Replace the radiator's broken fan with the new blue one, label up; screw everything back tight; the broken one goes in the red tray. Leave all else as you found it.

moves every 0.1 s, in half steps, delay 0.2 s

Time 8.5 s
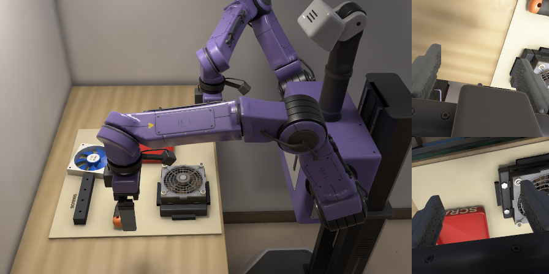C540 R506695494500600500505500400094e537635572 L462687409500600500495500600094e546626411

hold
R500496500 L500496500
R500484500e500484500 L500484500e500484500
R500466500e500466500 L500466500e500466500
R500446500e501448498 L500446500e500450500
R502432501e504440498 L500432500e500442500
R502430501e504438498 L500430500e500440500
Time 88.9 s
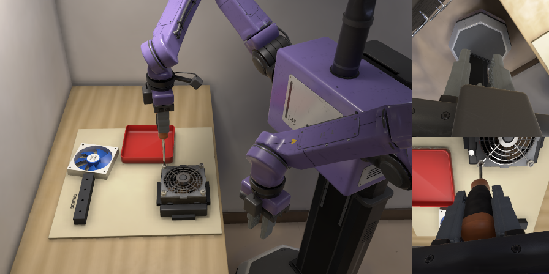C540 R474681476499600501532502405030e503604551 L532692401500600500432500573027e600594377

R499504502498334499500
R499504502498334499500
R502504501498334499500
R500504500500334500500
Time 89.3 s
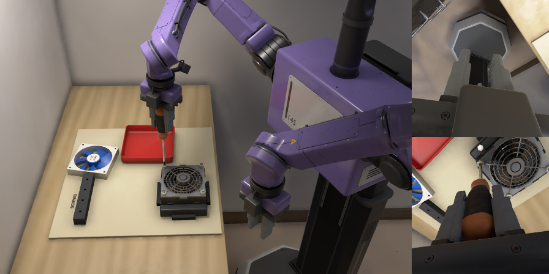C540 R474681476499600500593501463030e497614556 L532692401500600500432500573027e600594377

R500504500500332500500e477548509
R500504500500332500500
R499504502498332499500
R499504502498334499500e481548507
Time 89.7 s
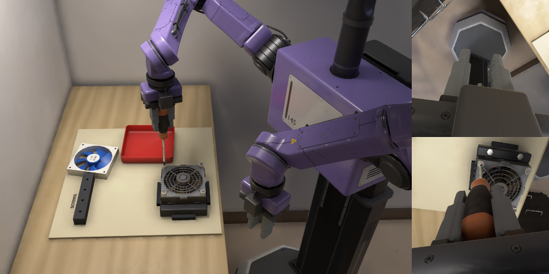C540 R474681476499600500588501547030e494620557 L532692401500600500432500573027e600594377

R499504502498334499500
R500504500500334500500
R500504500500334500500
R500504500500334500500e486540501
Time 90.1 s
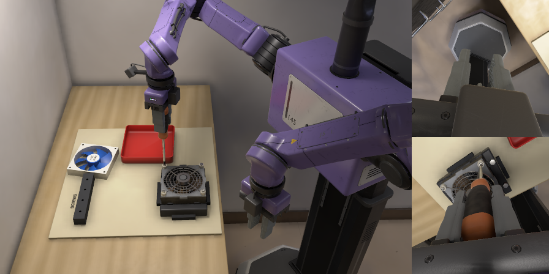C540 R474681476500600500521500598030e491627558 L532692401500600500432500573027e600594377

R499504502498334499500
R499504502498332499500
R499504502498332499500
R499504502498332499500e487542497
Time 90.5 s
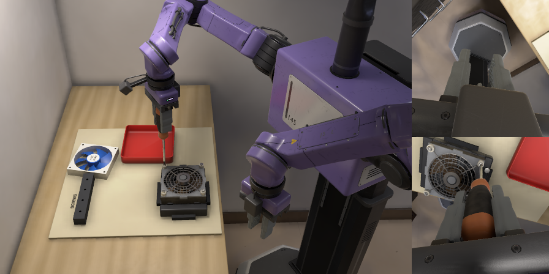C540 R474681476500600500439500580030e488632558 L533692401500600500432500573027e600594377

R499504502498334499500
R499504502500342497500
R499498502498382499500
R500492500498436499500
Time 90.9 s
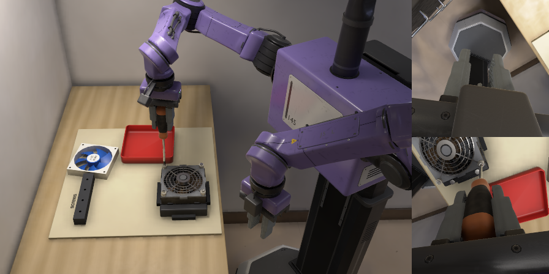C540 R474681476500600501400500505030e487637558 L532692401500600500432500573027e600594377

R500490500500516500500e500498500
R500490500500584500500
R500494500500630500500
R500498500500652500500
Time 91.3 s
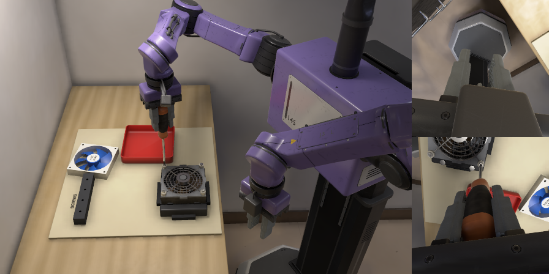C540 R474680476501600501408501460030e486640557 L532692401500600500432500573027e600594377

R500498500500658500500
R500498500500662500500
R500498500500662500500
R500498500500662500500
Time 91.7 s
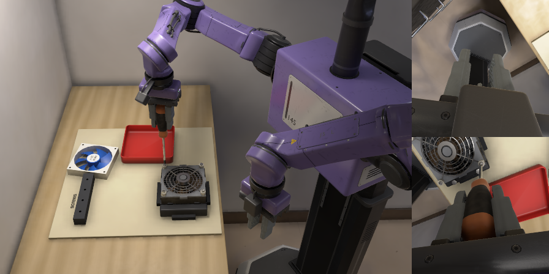C540 R474680476501600500405501530030e487635558 L532692401500600500432500573027e600594377

R500498500502662501500e513468500
R500498500502662501500
R500500500500662500500
R500500500500662500500
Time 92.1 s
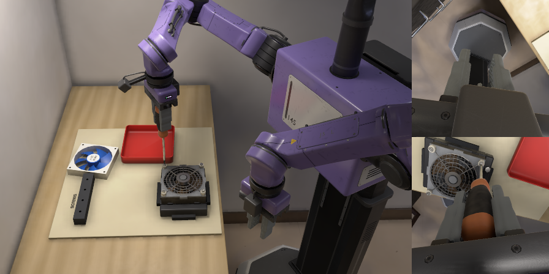C540 R474679476501600499460501592030e490630559 L532692401500600500432500573027e600594377

R500500500500662500500e517462496
R500498500500662500500
R500498500500662500500
R500498500500662500500e521458491
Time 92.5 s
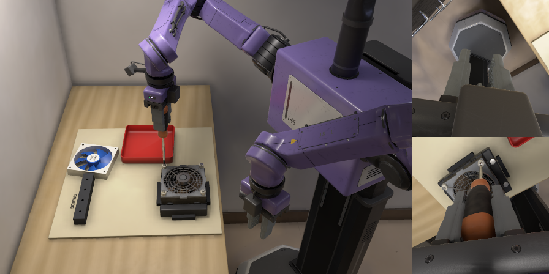C540 R474679476500600499543501590030e492624558 L532692401500600500432500573027e600594377

R500500500500662500500e518464491
R500500500500662500500
R500500500500664500500e523456488
R502498501500664500500
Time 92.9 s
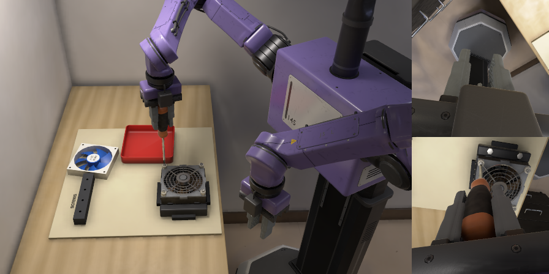C540 R474679476499600500596501527030e495618557 L532692401500600500432500573027e600594377

R502498501500664500500e532446480
R502500501500654500500
R500506500500614500500
R499512502500560500500
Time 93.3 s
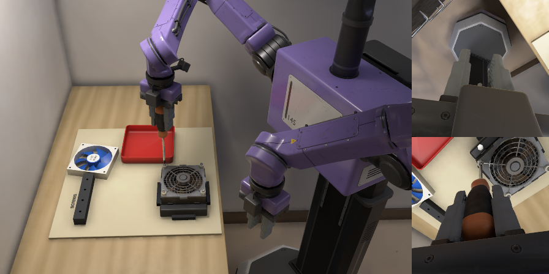C540 R474679476499600500583501445030e499611555 L532692401500600500432500573027e600594377

R500512500500482500500
R500508500500416500500e475538518
R500506500500368500500e465556523
R500504500500346497500
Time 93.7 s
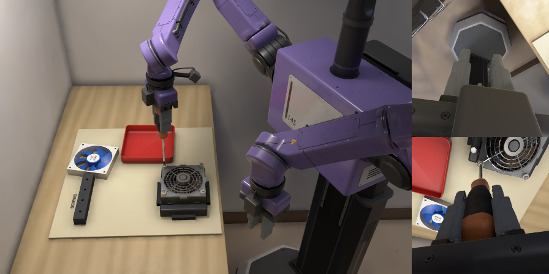C540 R474680476499600501550501414030e502606552 L532692401500600500432500573027e600594377

R499504502500338497500
R499504502498336499500
R502504501498336499500
R502504501500336500500
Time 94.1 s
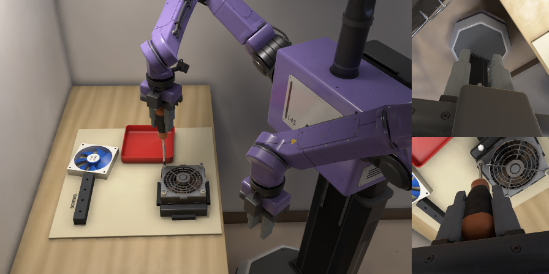C540 R474681476499600500595501468030e497613555 L532692401500600500432500573027e600594377

R500504500500334500500
R500504500500334500500e477550509
R500504500500334500500
R499504502498336499500
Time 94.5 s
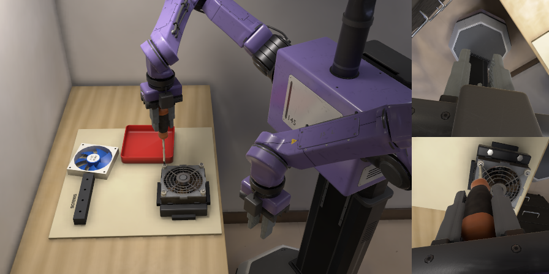C540 R474681476499600500587501550030e494620558 L532692401500600500432500573027e601594377

R499504502498336499500
R499504502498336499500e483542504
R500504500500334500500
R500504500500342500500
